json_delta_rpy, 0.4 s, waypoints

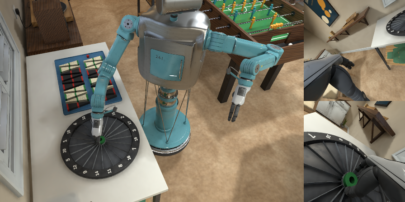R 594 -223 36, 0 0 -100, 98 19 0, 28, tips 14 17 125, 15 75 126, 6 45 63. L 353 399 271, 0 0 -100, -100 0 0, 96, tips 15 12 123, 21 -106 124, 4 -106 125. Base. Camera 1184 243 1149, -64 -20 -74, -32 95 3

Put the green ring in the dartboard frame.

{"right": {"position": {"x": 0.0, "y": 0.0, "z": 6.9}, "rotation": {"roll": 0.0, "pitch": 0.1, "yaw": 0.0}, "grip": 0.34, "thumb": {"thumb_x": 0.0, "thumb_y": -2.9, "thumb_z": 0.0}, "index": {"index_x": 0.0, "index_y": 3.7, "index_z": 0.0}}, "left": {"position": {"x": 0.2, "y": -0.1, "z": -0.1}}}
